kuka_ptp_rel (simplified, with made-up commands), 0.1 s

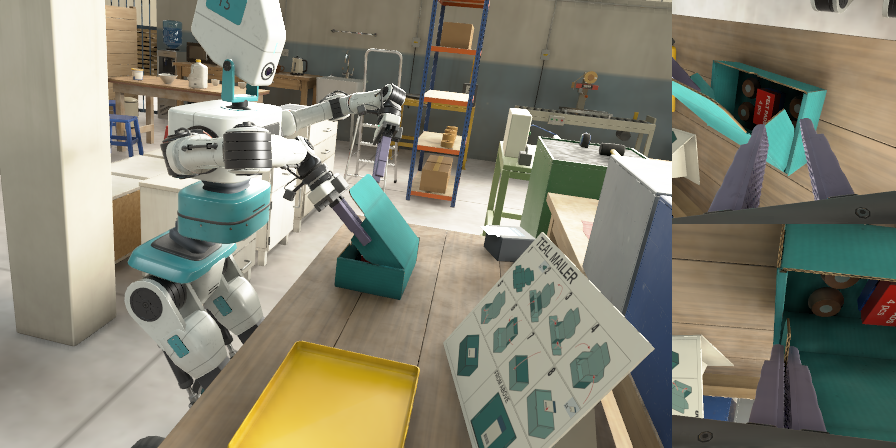R joints 108 40 -103 137 -126 86 104, 468 -131 135, 71 0 -70, 4 100 4, 2. L joints 113 64 -93 107 -52 77 64, 425 172 220, 4 -58 -81, -33 76 -56, 34. Torso joints 250. Base. Camera 699 -1353 579, -23 92 -32, 96 27 9

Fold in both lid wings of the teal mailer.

R: GRIP(0.2)
L: PTP_REL {A1 -3.25, A2 2.21, A3 0.62, A4 -1.10, A5 5.80, A6 -2.46, A7 -1.48}
